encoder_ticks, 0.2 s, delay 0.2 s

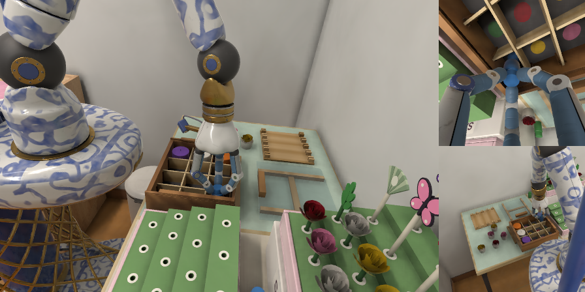R joints -32 26 -37 129 15 26 -44, 428 -37 873, 8 -15 -99, 87 50 -1, 17, tips 0 -16 147, 14 8 147, -15 9 146. Torso joints 524. Base. Camera 441 -452 1247, -3 83 -55, 99 9 8
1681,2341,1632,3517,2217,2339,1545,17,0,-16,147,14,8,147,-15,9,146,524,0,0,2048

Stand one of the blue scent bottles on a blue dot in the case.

1707,2362,1661,3523,2237,2309,1529,3,0,-16,146,13,8,146,-14,8,145,524,0,0,2048
